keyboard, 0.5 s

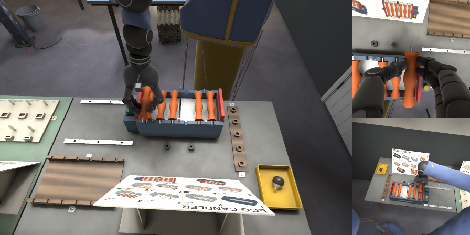R -127 553 415, -7 98 -21, -100 -6 4, 19, tips 0 -21 176, 15 20 177, -15 21 177. Base. Camera 1570, -2 83 56, 100 2 0

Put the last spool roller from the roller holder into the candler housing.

> d125 f4 w30 j3 x15
